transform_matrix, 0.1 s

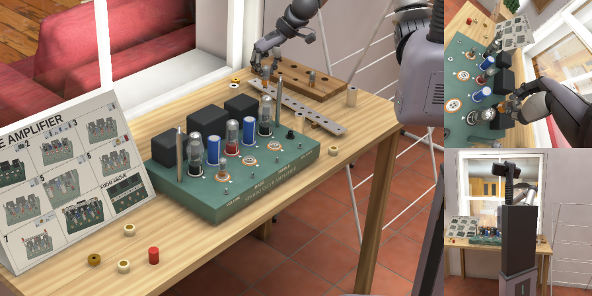R 453 -158 260, 1 -1 -100, 98 22 1, 14, tips 13 23 104, 20 48 105, 5 50 105, -8 37 47. Base. Camera 493 1513 1080, 4 -84 -54, -100 -6 2
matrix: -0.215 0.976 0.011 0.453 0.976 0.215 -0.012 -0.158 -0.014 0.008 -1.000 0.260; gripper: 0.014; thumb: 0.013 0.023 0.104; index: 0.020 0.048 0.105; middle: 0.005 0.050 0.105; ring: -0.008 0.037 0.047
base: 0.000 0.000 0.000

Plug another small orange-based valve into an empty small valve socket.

matrix: -0.333 0.943 0.002 0.424 0.943 0.333 -0.003 -0.105 -0.003 0.001 -1.000 0.221; gripper: 0.000; thumb: 0.014 0.036 0.100; index: 0.019 0.042 0.102; middle: 0.005 0.043 0.102
